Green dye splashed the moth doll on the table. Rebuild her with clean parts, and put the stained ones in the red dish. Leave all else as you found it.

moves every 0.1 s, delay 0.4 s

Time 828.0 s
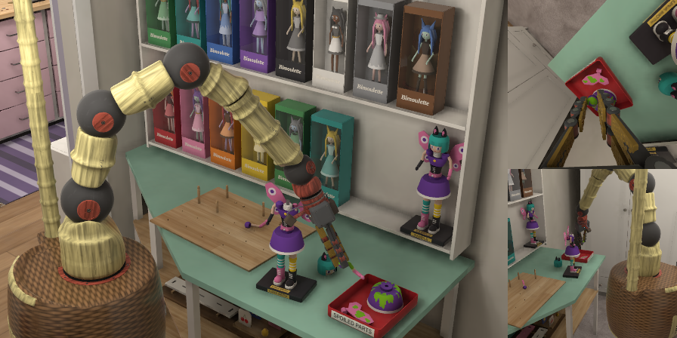C525 R563778682545588484471531591020e463641676

R508513490493493496500
R505508494496496497500
R502503497498498498500
hold
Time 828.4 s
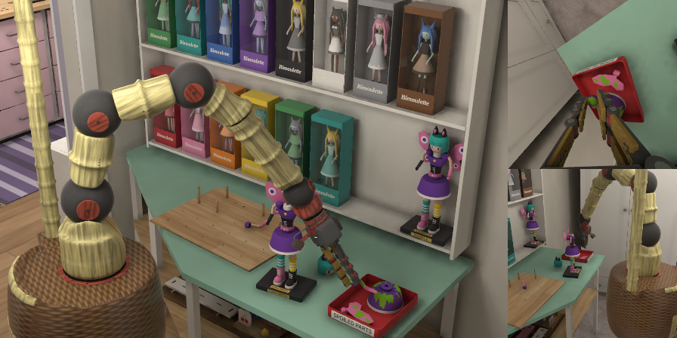C525 R569785677554582480460545579020e464652675

hold
R498501500
R499502500
R500506500
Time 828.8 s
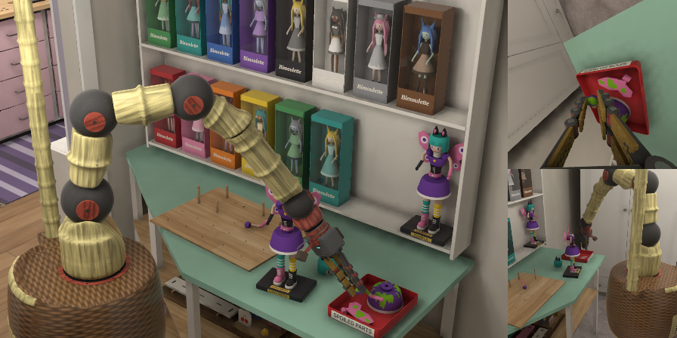C525 R571788675558579479457551575020e463656674

R501510499
R502516498e510510502
R503519497e513511502
R502521497
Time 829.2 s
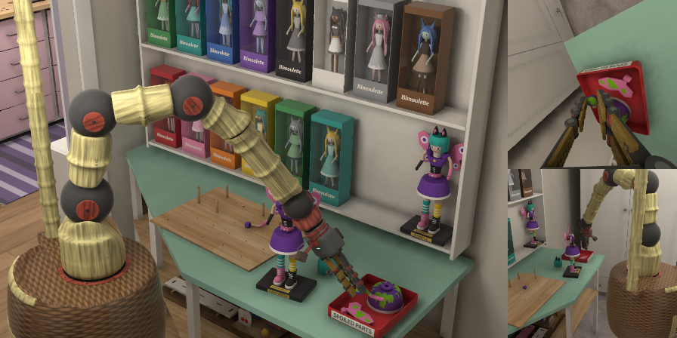C525 R571790675558579479457551575020e463657674

R502520498
R502518498
R501517498
R501513498
